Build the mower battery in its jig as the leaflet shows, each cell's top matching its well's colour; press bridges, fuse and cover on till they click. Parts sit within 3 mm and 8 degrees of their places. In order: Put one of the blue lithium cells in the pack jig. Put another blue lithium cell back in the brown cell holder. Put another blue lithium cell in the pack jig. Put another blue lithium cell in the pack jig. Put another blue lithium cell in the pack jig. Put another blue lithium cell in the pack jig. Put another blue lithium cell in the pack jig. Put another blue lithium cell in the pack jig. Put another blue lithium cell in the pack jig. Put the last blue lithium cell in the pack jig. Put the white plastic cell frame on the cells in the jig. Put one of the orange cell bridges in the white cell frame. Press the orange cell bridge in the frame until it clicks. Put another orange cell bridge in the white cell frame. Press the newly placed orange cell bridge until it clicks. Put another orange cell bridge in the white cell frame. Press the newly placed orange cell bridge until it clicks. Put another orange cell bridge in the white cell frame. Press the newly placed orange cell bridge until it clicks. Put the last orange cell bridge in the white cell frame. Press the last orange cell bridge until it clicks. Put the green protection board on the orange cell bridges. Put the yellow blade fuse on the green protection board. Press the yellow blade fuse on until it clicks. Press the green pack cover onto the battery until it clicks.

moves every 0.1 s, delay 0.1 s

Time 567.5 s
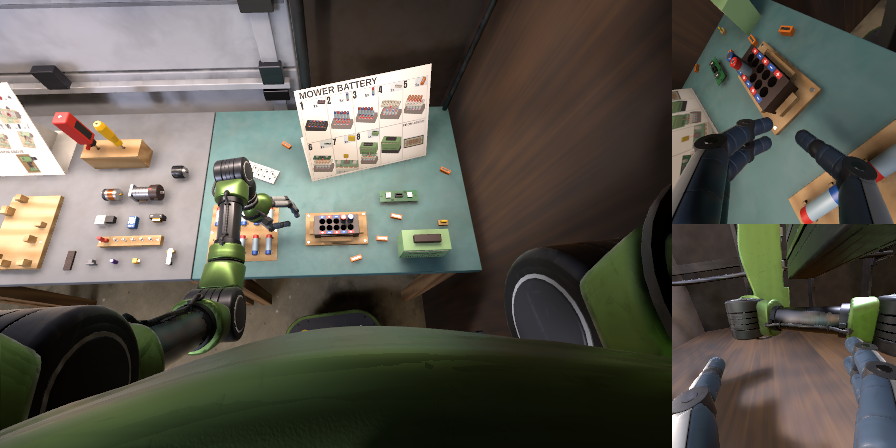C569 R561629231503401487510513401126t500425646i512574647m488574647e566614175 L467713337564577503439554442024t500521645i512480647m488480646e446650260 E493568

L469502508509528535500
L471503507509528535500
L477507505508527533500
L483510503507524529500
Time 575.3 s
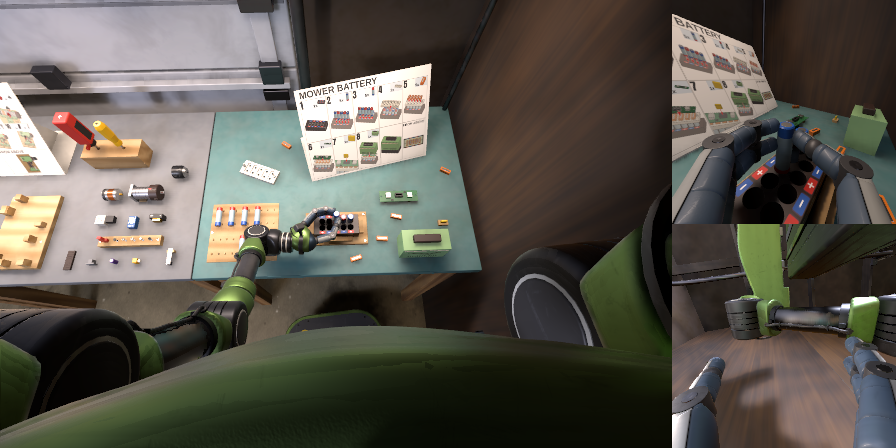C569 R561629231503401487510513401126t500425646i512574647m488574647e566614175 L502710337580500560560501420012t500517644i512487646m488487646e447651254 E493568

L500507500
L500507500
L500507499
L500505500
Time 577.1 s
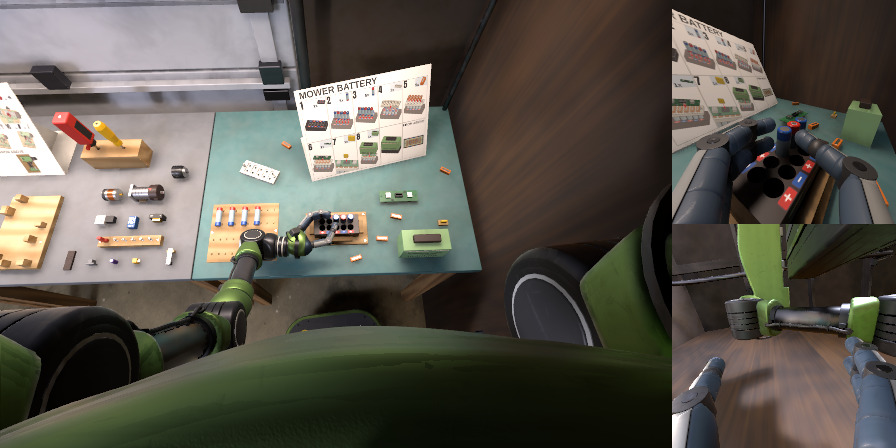C569 R561629231503401487510513401126t500425646i512574647m488574647e566614175 L498712334580500560560501420021t500521645i512482646m488482646e447652253 E493568

hold
Lt500501500
Lm500499500
hold
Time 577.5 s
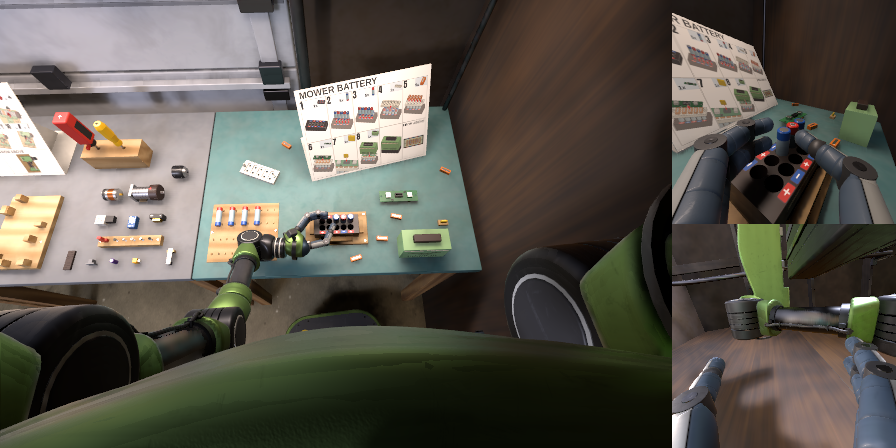C569 R561629231503401487510513401126t500425646i512574647m488574647e566614175 L497711333580500560560501420023t500521645i512480646m488480646e446652251 E493568

L494500501497500501500
L483501502493499504500
L467502504486498509500
L451503504479497514500
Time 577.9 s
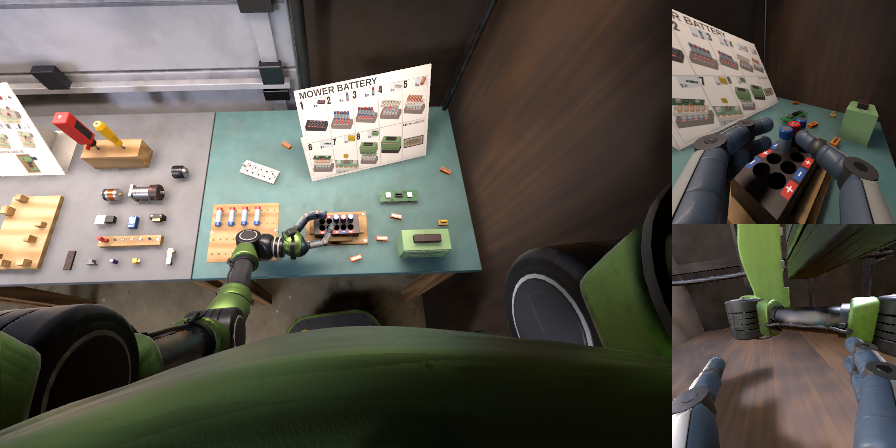C569 R561629231503401487510513401126t500425646i512574647m488574647e566614175 L495711333580503560560500420024t500522645i512480646m488480646e446652250 E493568

L442505505472496517500
L439509504466493518500
L441511504463489519500
L444511502463486519500
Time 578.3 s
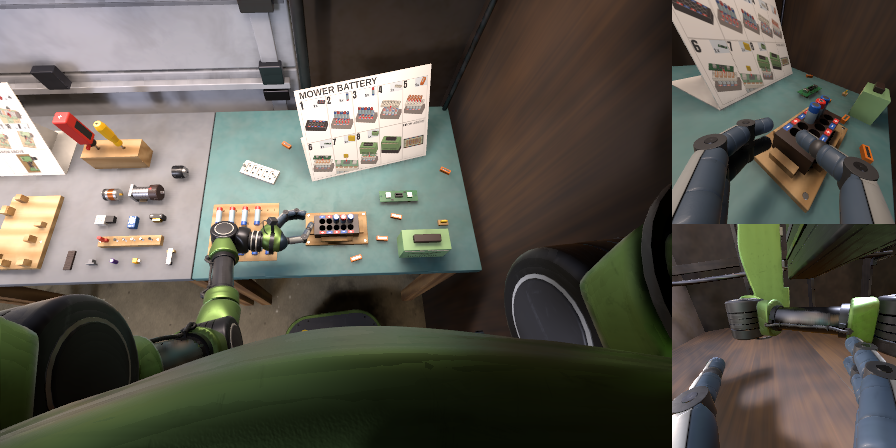C569 R561629231503401487510513401126t500425646i512574647m488574647e566614176 L478714335574534558565488425024t500522645i512480646m488479646e445653245 E493568

L446508499464483520500
L447505496465482520500
L447501492466480521500
L447496489467479521500
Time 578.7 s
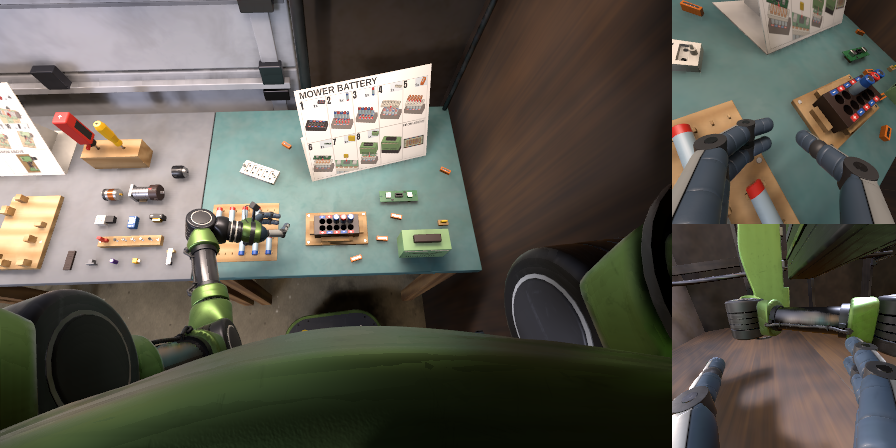C569 R561629231503401487510513401126t500425646i512574647m488574647e566614175 L458718334552571546580476446025t500522645i512480646m488479646e445653243 E493568

L448493485468478521500
L450490482469477521500
L456493482471476520500
L465498484475477519500
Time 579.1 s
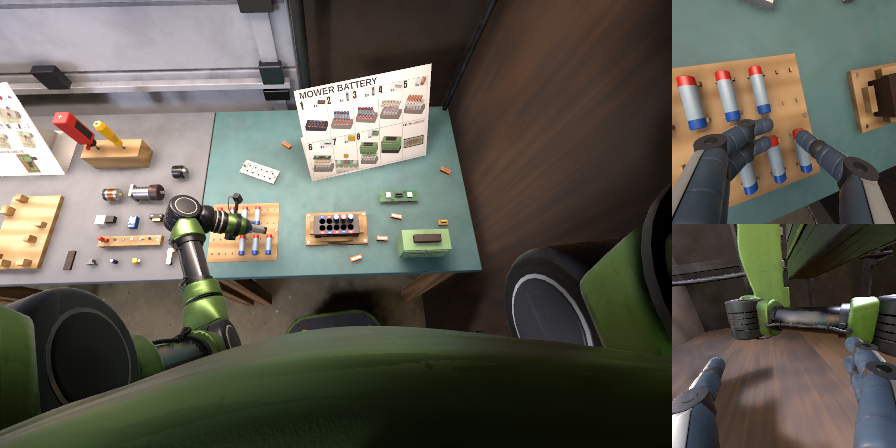C569 R561629231503401487510513401126t500425646i512574647m488574647e566614175 L440717329523594524596483476025t500522645i512480646m488479646e445653243 E493568

L477506488481481515500
L487514493488488510500
L495515497494494505500
L499511499
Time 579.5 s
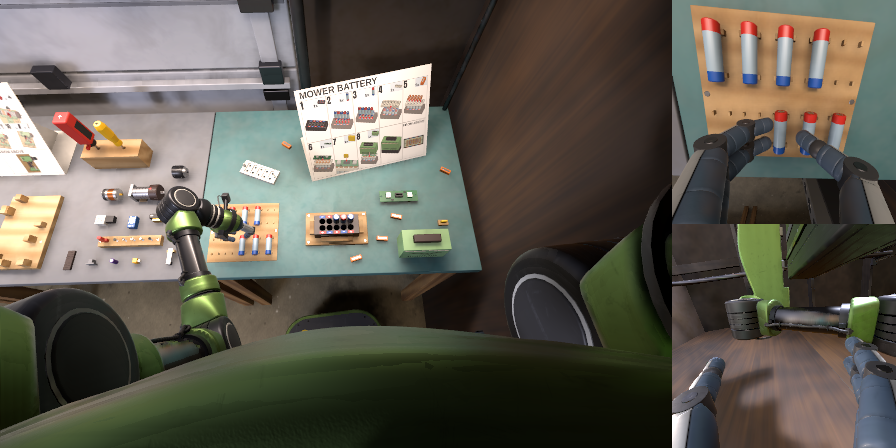C569 R561629231503401487510513401126t500425646i512574647m488574647e566614175 L430718324502600502600498502025t500522645i512480646m488479646e445653244 E493568

hold
L500501500
hold
hold
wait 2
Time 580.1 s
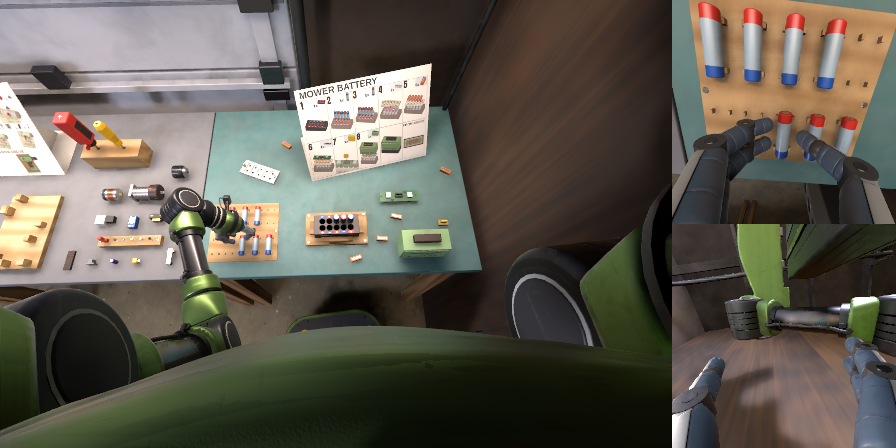C569 R561629231503401487510513401126t500425646i512574647m488574647e566614175 L429721324500600500600500503025t500522645i512480646m488479646e445652245 E493568

L500508501500500501500
L501515503
L501519503
L500516502
L500511500
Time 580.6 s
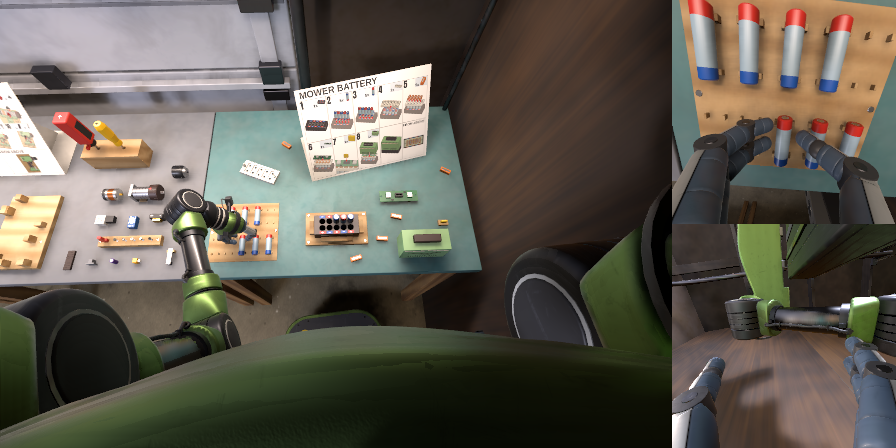C569 R561629231503401487510513401126t500425646i512574647m488574647e566614175 L429725325500600500600500503025t500522645i512480646m488479646e444652246 E493568

hold
hold
hold
hold
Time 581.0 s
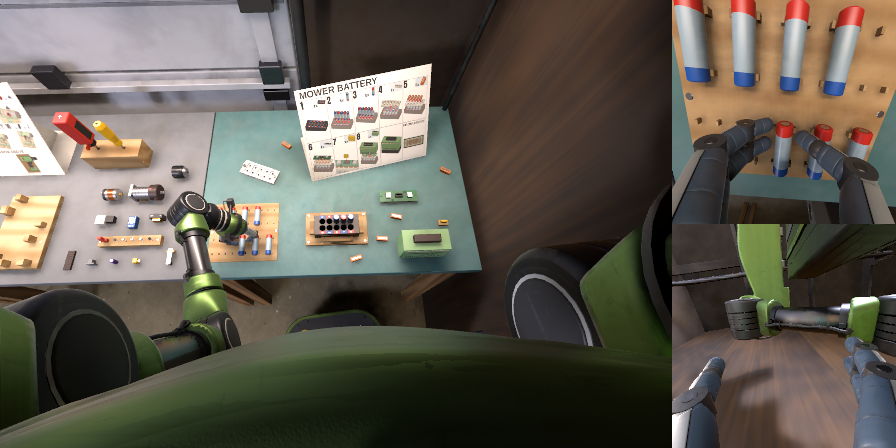C569 R561629231503401487510513401126t500425646i512574647m488574647e566614175 L429727325500600500600500503025t500522645i512480646m488479646e444652246 E493568

hold
Lt500496499i500503499m500504499
Lt500497500i500504500m500504500
Lt500497501
Lt500497501i500498501m500503501
Lt500502500m500504500
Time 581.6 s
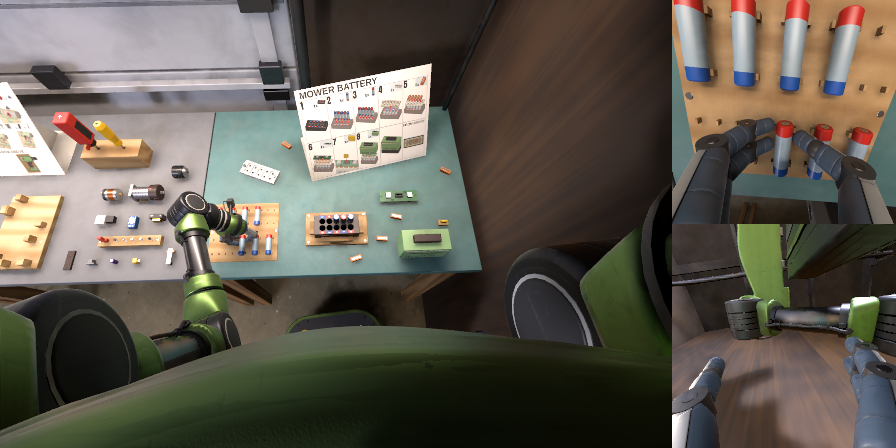C569 R561629231503401487510513401126t500425646i512574647m488574647e566614175 L429727325499600500600500503020t500519645i512482646m488483646e444652246 E493568

L500500499m500505500
Lm500505500
Lt500494499i500504499m500503499
Lt500487496i500509497m500508496
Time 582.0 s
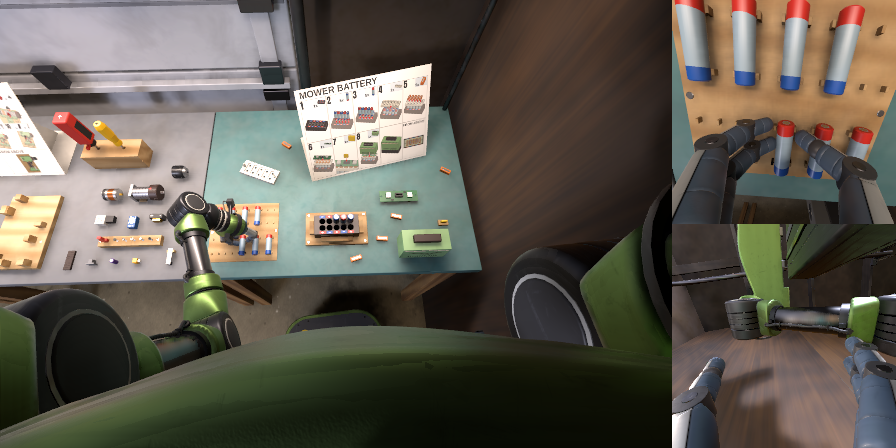C569 R561629231503401487510513401126t500425646i512574647m488574647e566614175 L429727324499600500600501503021t500521645i512480647m488486647e444652246 E493568

L501499500t500482493i500514495m500512494
L501497500t500485494m500513495
L501495500m500515494
L501490501501501499500t500491497i500508498m500513495
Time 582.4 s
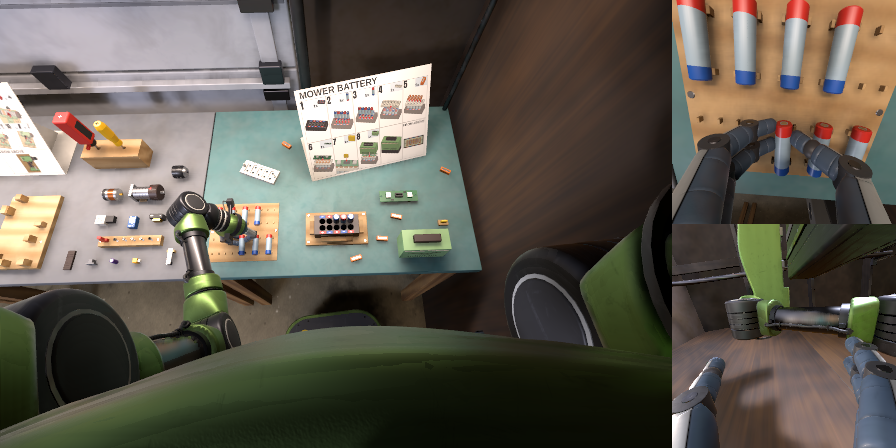C569 R561629231503401487510513401126t500425646i512574647m488574647e566614176 L429727324499600500600501503012t500514643i512484645m488486646e444652246 E493568

L503485502503502498500t500493498i500506499m500511496
L509479502511507493500
L519476502519512488500i500505498
L532476503527517484500
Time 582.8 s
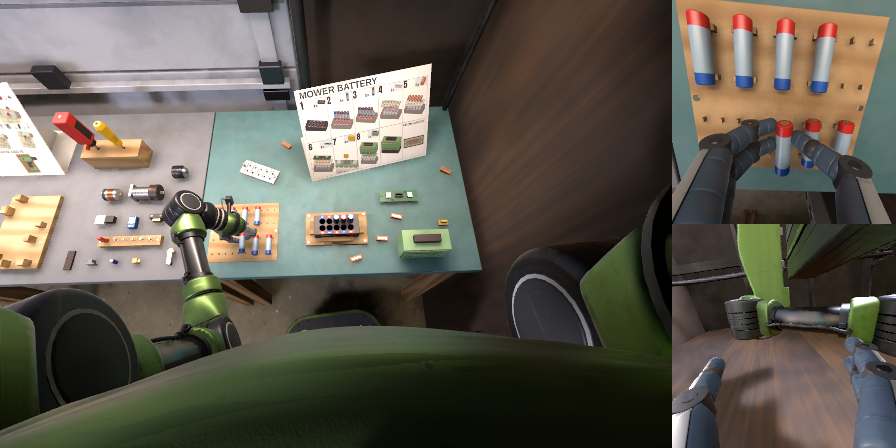C569 R561629231503401487510513401126t500425646i512574647m488574647e566614175 L431722325504600507600496499013t500515644i512485646m488486646e445653244 E493568

L544477505532519481500t500490496i500506497m500511495
L553480506534519480500t500488495i500508497m500513495
L558483506535519479500t500487495i500509497m500514494
L561484507536519480500
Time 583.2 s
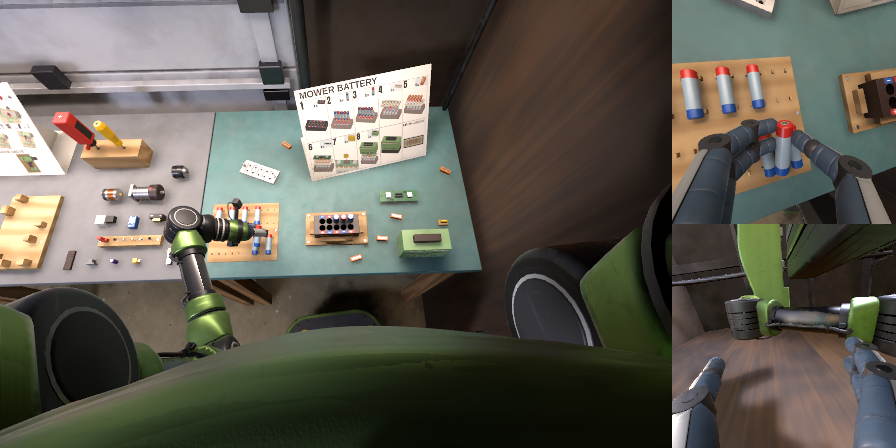C569 R561629231503401487510513401126t500425646i512574647m488574647e566614176 L447714328530588538594480473012t500515644i512485645m488486646e449653236 E493568

L562485507537519480500t500487495
L563485507537518480500
L563486507538518480500
L563487506538517480500
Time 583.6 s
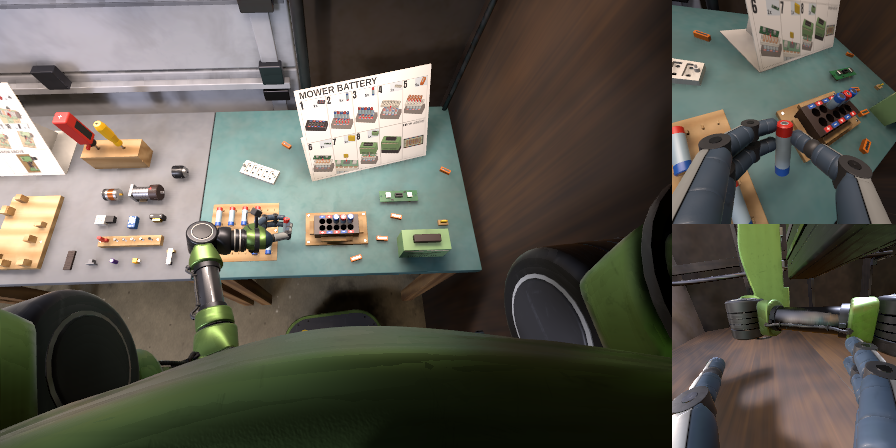C569 R561629231503401487510513401126t500425646i512574647m488574647e566614176 L469708331557556560580478444012t500515644i512485645m488486646e450652231 E493568

L562488507538516481500
L554492507535514483500
L545498508531511486500
L532506509521507491500
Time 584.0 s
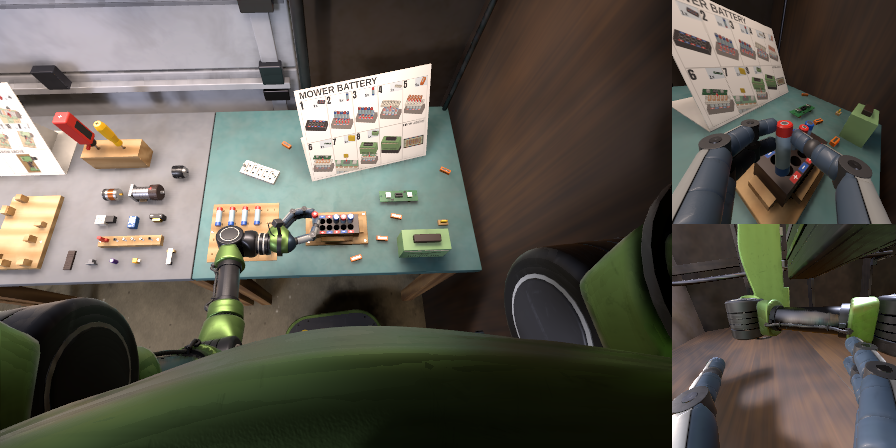C569 R561629231503401487510513401126t500425646i512574647m488574647e566614176 L489703333576514563564492424012t500515644i512485645m488486646e448653237 E493568

L523511510512504495500
L513510507
L507506503
Lt500489496i500507497m500512495
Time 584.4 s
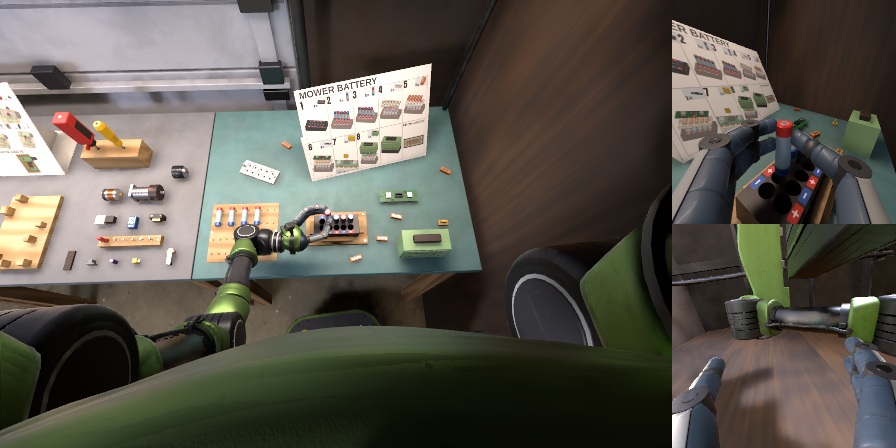C569 R561629231503401487510513401126t500425646i512574647m488574647e566614175 L497706336580499560560500420012t500515644i512485645m488486646e447652248 E493568

Lt500492497i500505498m500510496
hold
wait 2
L500501501501500502500
L500503502502500504500
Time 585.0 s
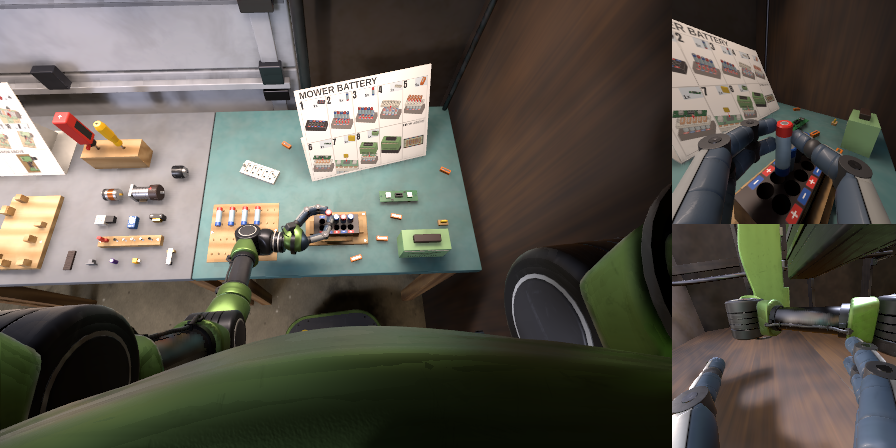C569 R561629231503401487510513401126t500425646i512574647m488574647e566614175 L497706336580500560560500420013t500515644i512484645m488486646e447652249 E493568

L500505502503500505500
L500506502
L500507501
L500507500
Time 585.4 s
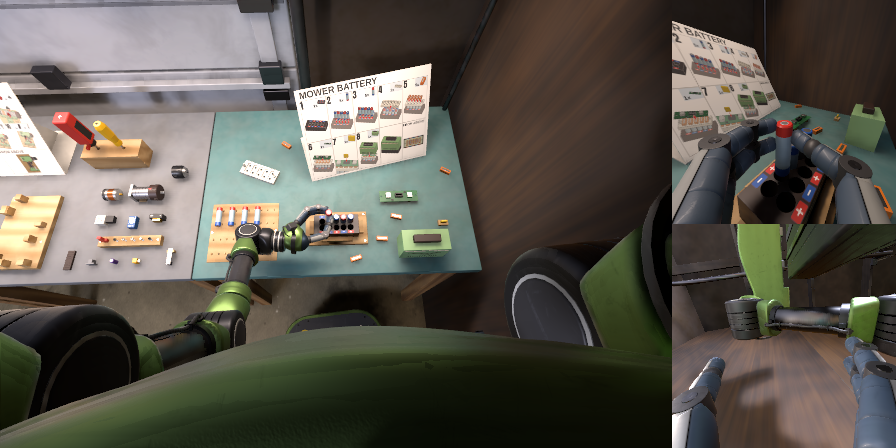C569 R561629231503401487510513401126t500425646i512574647m488574647e566614175 L497707336580502560560505420013t500515644i512484645m488486646e447652249 E493568

L500507500
L500507500
L500507500
L500507499
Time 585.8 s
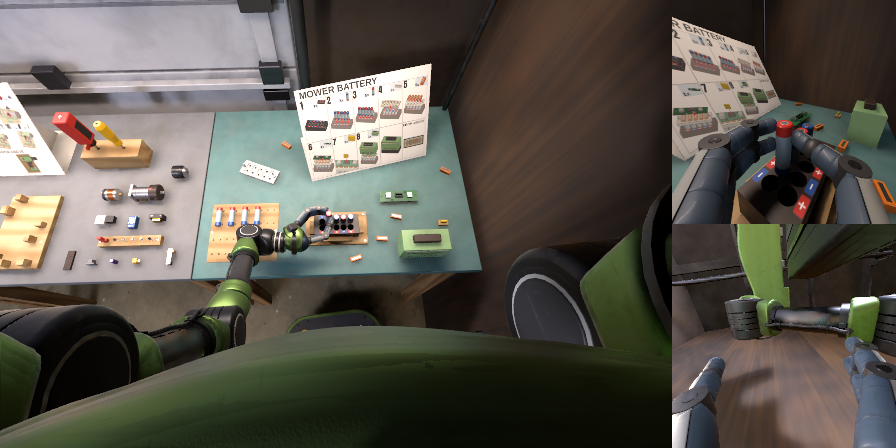C569 R561629231503401487510513401126t500425646i512574647m488574647e566614175 L497710336580502560560505420013t500515644i512484645m488486646e446652252 E493568

L500507500
L500507500
L500508500
L500508500
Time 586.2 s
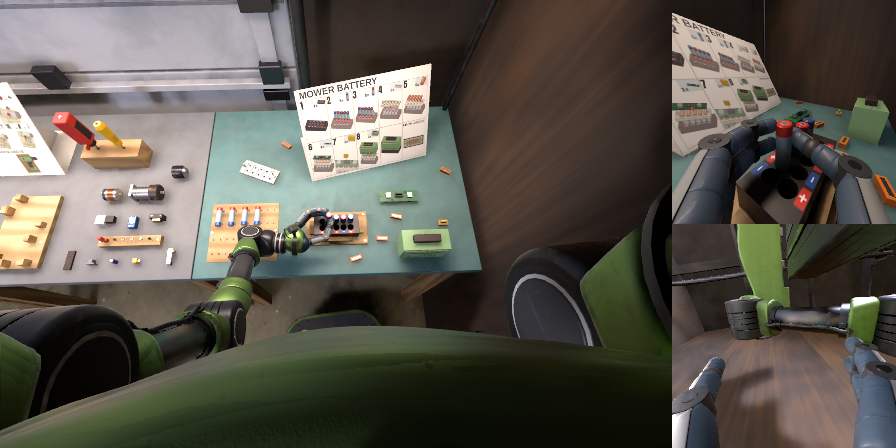C569 R561629231503401487510513401126t500425646i512574647m488574647e566614175 L497712336580502560560505420013t500515644i512484645m488486646e446651254 E493568

L500506500
L500504500
hold
hold
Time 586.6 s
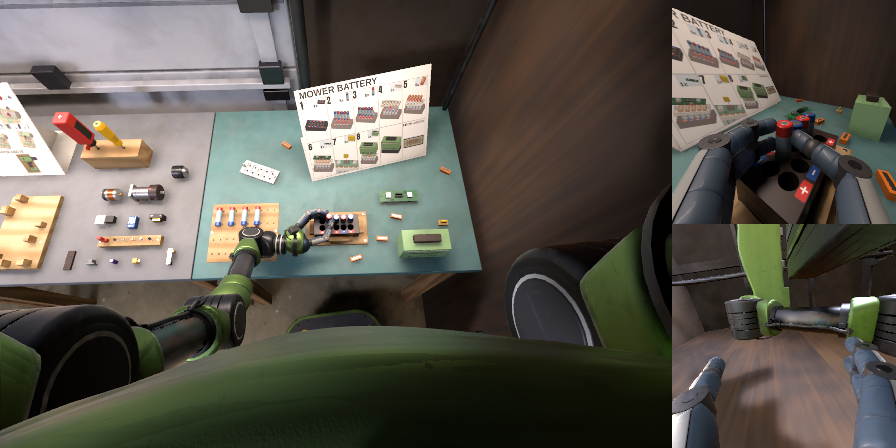C569 R561629231503401487510513401126t500425646i512574647m488574647e566614175 L497714336580502560560505420013t500515644i512484645m488486646e446651257 E493568

hold
Lt500493498i500505499m500509497
L500501500t500497499i500502500m500504499
Lt500501500i500499500m500499500
L499500499t500502500i500498500m500498500
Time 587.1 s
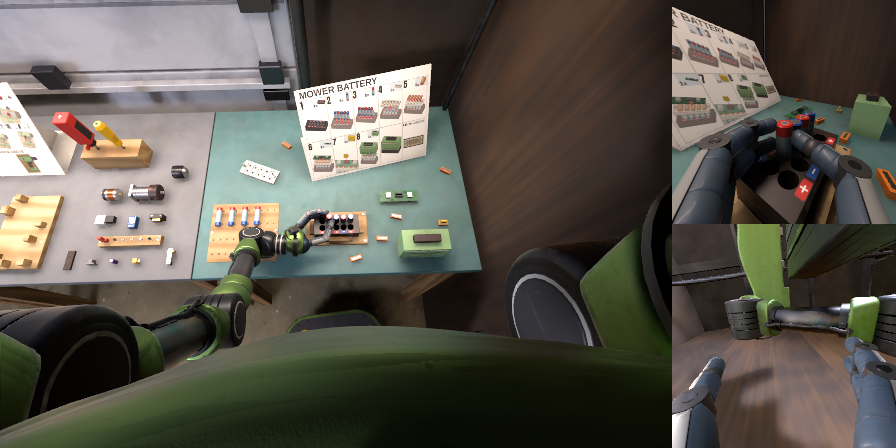C569 R561629231503401487510513401126t500425646i512574647m488574647e566614175 L497715336580502560560505420013t500516644i512484646m488486646e446651257 E493568

L495496496t500502500i500497500m500497500
L490492493
L487490490i500499500
L487491490t500502500m500497500
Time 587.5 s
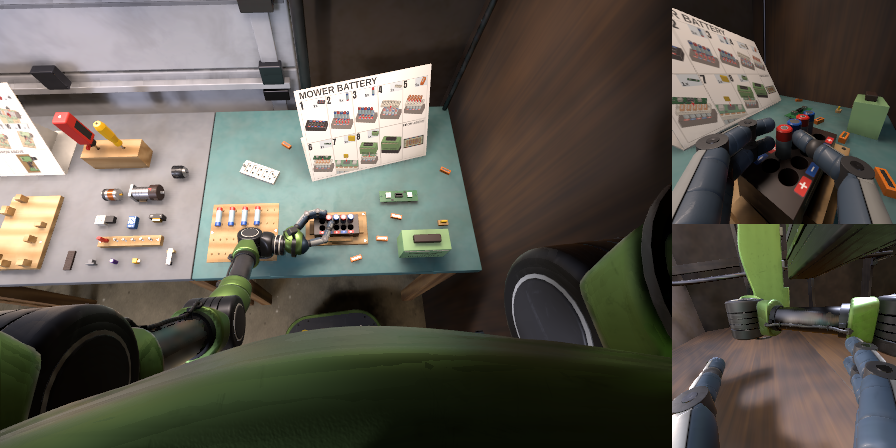C569 R561629231503401487510513401126t500425646i512574647m488574647e566614175 L496714335580502560560505420018t500518644i512482646m488483647e446651255 E493568

L491494493t500502501i500499500
Lt500503501
L499499499
Lm500499500
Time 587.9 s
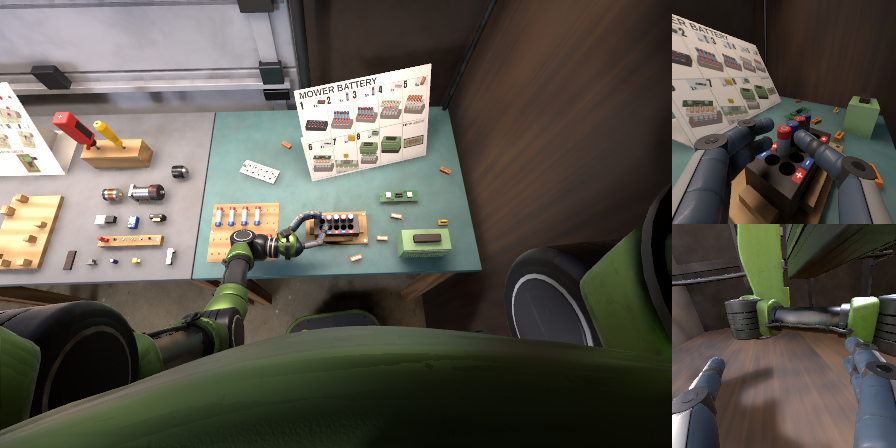C569 R561629231503401487510513401126t500425646i512574647m488574647e566614176 L492712333580502560560505420022t500520645i512481646m488480647e446652250 E493568

hold
Li500499500
L497500500502502503500
L492501501505506507500
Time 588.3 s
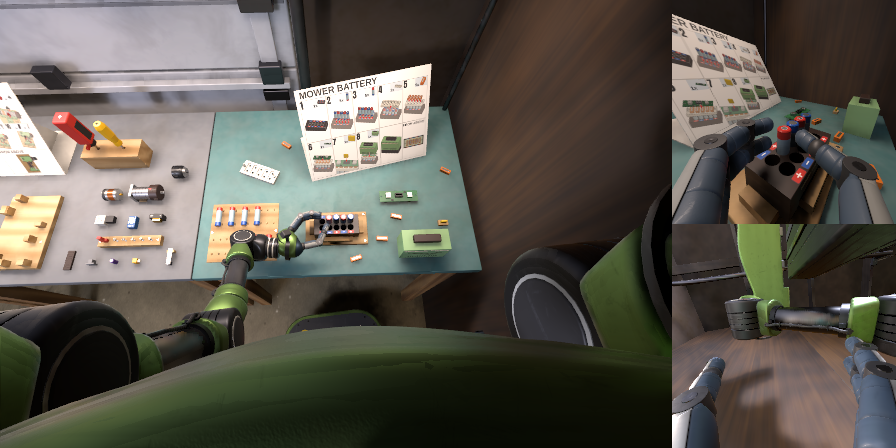C569 R561629231503401487510513401126t500425646i512574647m488574647e566614175 L492712333580502560560505420024t500521645i512480646m488480647e446652250 E493568

L484501503510511513500
L476502505514516519500
L469502506517521524500
L465502507519524528500
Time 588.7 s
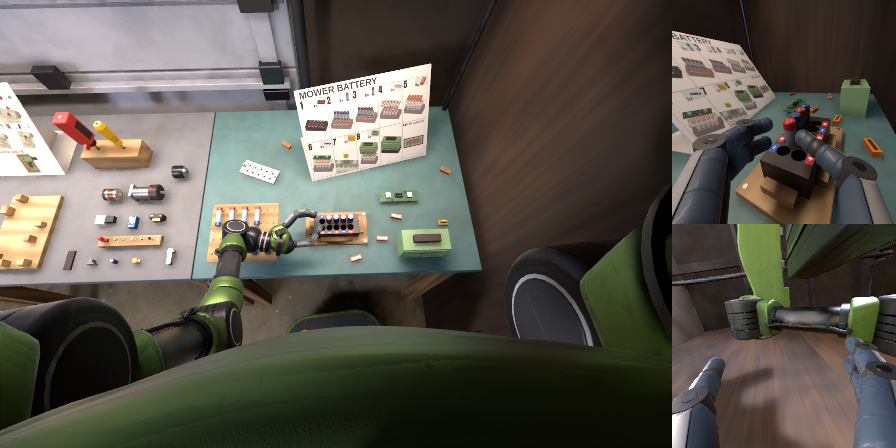C569 R561629231503401487510513401126t500425646i512574647m488574647e566614175 L487712333586508550547524415024t500521645i512480646m488480647e445652253 E493568

L464502506519525531500
L464501507519526532500
L463500507517526533500
L463500508516527533500
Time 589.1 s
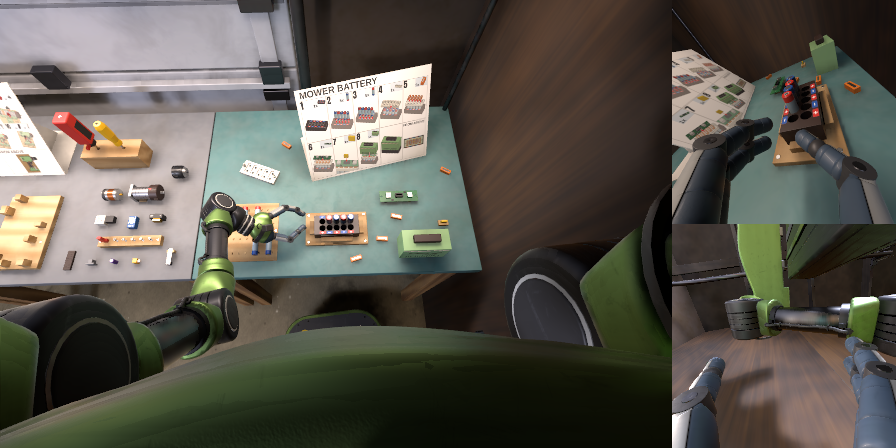C569 R561629231503401487510513401126t500425646i512574647m488574647e566614175 L475713335591531528508553416024t500521645i512479646m488480647e442650258 E493568

L464500508514527534500
L465499509513527534500
L465499509511527535500
L466498508510527536500
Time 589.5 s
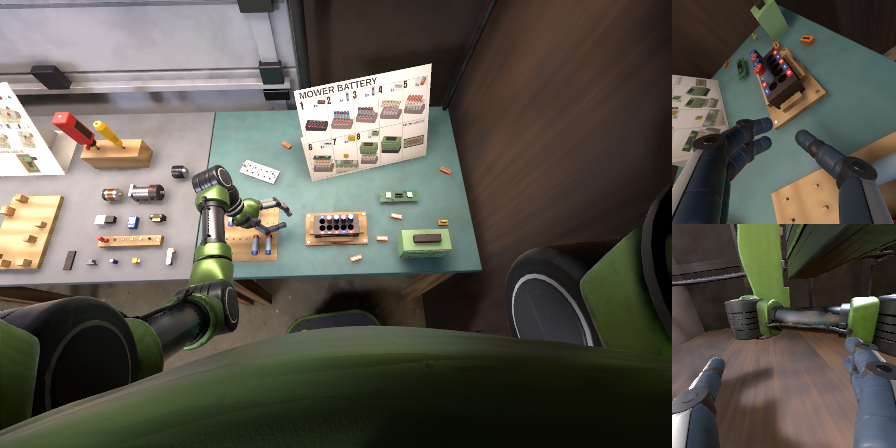C569 R561629231503401487510513401126t500425646i512574647m488574647e566614175 L462714337578562509460560430024t500521645i512479646m488480647e442649262 E493568

L467498507510527536500
L468497506510527536500
L469497504510527536500
L470499503510528535500
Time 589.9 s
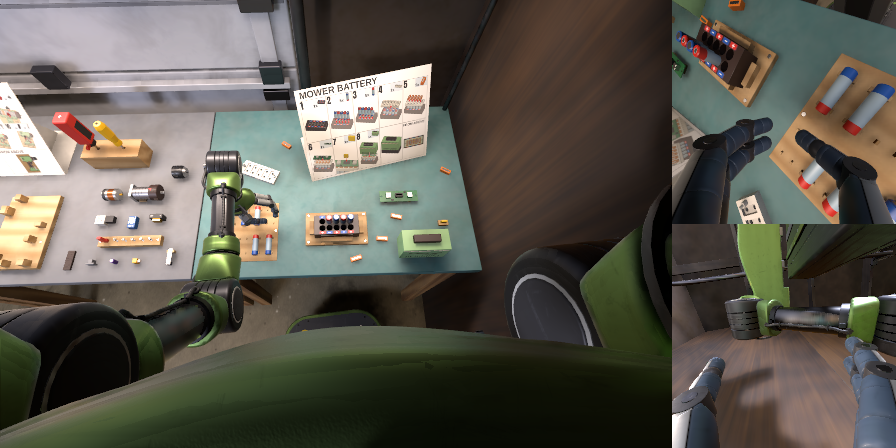C569 R561629231503401487510513401126t500425646i512574647m488574647e566614175 L450715339547588497421541455024t500521645i512479646m488480647e445649263 E493568

L475502502509527533500
L480506501508526531500
L487511501506521524500
L493517500504514516500
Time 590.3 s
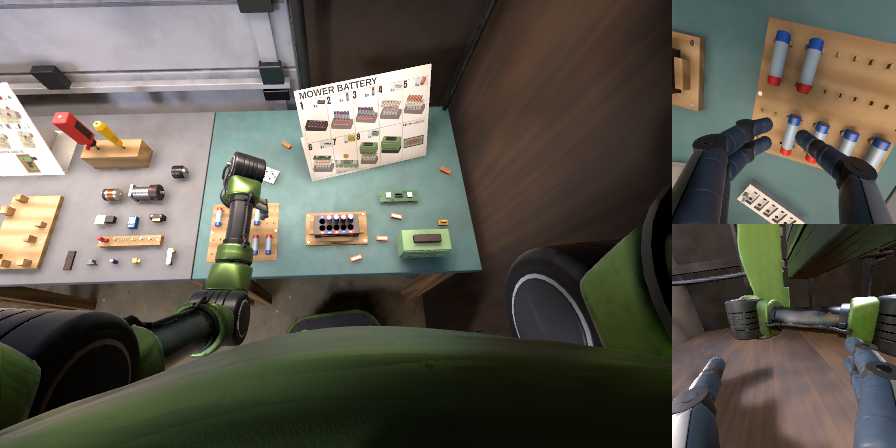C569 R561629231503401487510513401126t500425646i512574647m488574647e566614175 L440716340511599498401510486024t500521645i512479646m488480647e448650259 E493568

L497517500
L499512500501503503500
hold
hold
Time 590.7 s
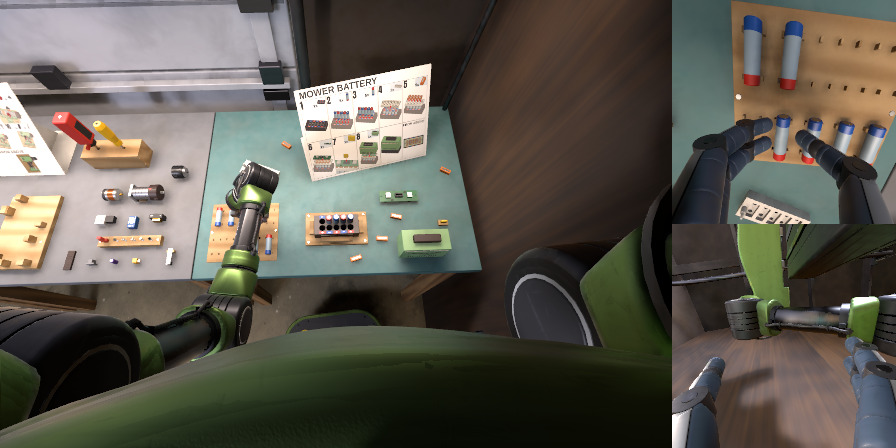C569 R561629231503401487510513401126t500425646i512574647m488574647e566614175 L439721340500600500400500495024t500521645i512479646m488480647e449651256 E493568

hold
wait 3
L501507499
L502514499501501501500
L502518499
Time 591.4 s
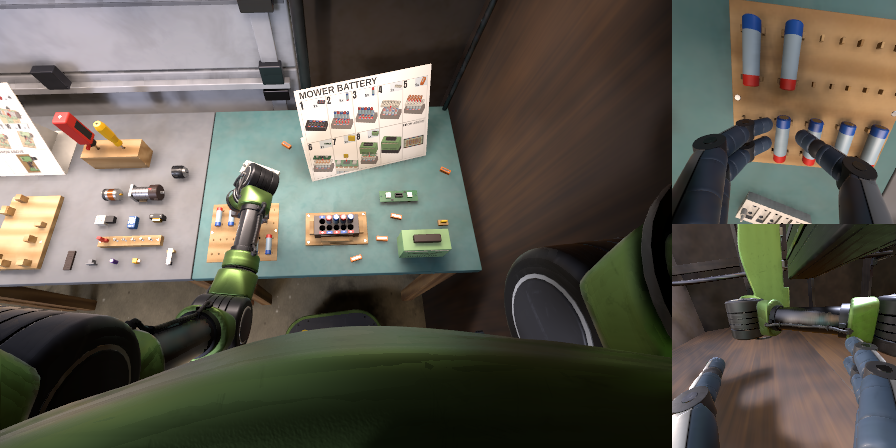C569 R561629231503401487510513401126t500425646i512574647m488574647e566614175 L439722340500600500400500496024t500521645i512479646m488480647e449651256 E493568

L501516500
L500511500500500500500
L500505500
hold
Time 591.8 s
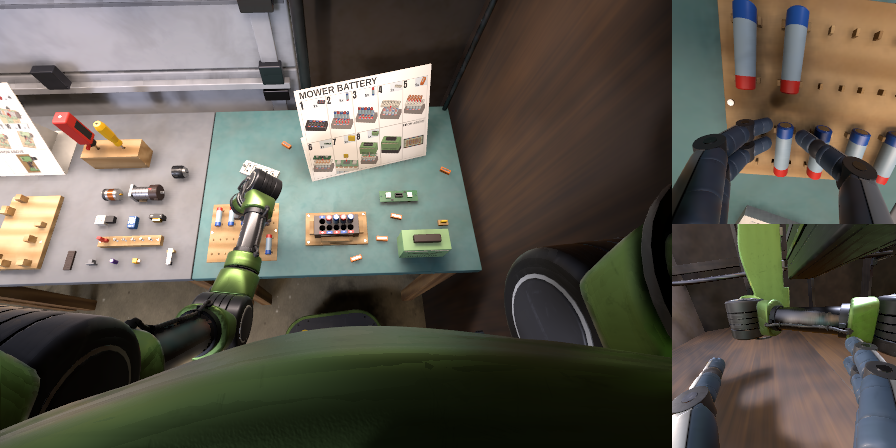C569 R561629231503401487510513401126t500425646i512574647m488574647e566614175 L439727340500600500400500496024t500521645i512479646m488480647e449651257 E493568

hold
L500500500t500496500i500503500m500504500
L500500501i500504500m500505500
Lt500498500m500505500
Lt500501500i500504501m500505500
Li500504501m500505500
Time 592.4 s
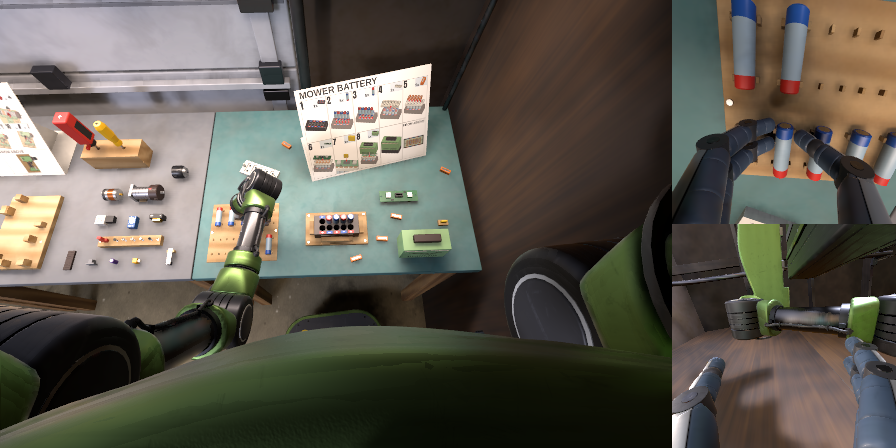C569 R561629231503401487510513401126t500425646i512574647m488574647e566614175 L439727340500600500400500496019t500519646i512482646m488484647e449651258 E493568

Li500499500m500505500
Lt500496499i500502499m500502499
Lt500488496i500507497m500506497
L499500500t500483493i500512495m500510495
